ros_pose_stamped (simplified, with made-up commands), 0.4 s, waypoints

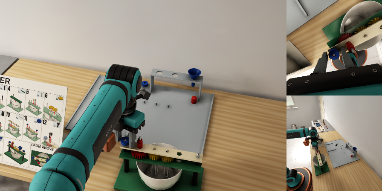R 481 25 1016, 0 1 -100, -21 -98 -1, 38. Base. Camera -219 -282 1801, 74 26 -62, 33 -94 0
pose: {position: {x: 0.4808, y: 0.0248, z: 1.0163}, orientation: {x: -0.994, y: 0.105, z: 0.002, w: 0.003}}
gripper: {position: 0.0380}
base: {forward: 0.0000, left: 0.0000, turn_left: 0.000}

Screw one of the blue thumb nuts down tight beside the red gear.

pose: {position: {x: 0.4808, y: 0.0245, z: 1.0163}, orientation: {x: -0.968, y: 0.251, z: 0.003, w: 0.003}}
gripper: {position: 0.0250}
base: {forward: 0.0000, left: 0.0002, turn_left: 0.000}
